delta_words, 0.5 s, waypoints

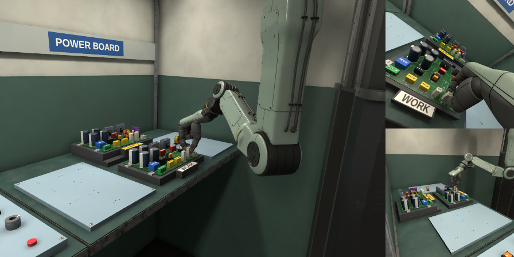R -3 310 931, -4 100 3, -80 -5 60, 0, tips 20 44 148, 22 69 150, 8 54 76, -13 52 67. Camera 370, 1 24 97, 100 -4 0

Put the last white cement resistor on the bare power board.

R down 8 open 1t502516494i503483494m500500500r500500500
